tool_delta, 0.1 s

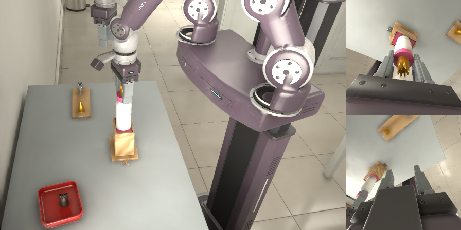R -180 503 1043, 1 100 0, 18 -1 98, 50. L -92 572 816, 0 100 0, -50 0 87, 43. Base. Camera 798, 6 61 79, 99 -10 0

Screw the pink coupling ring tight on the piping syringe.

R500500500 L500499501501500523490 B500500500
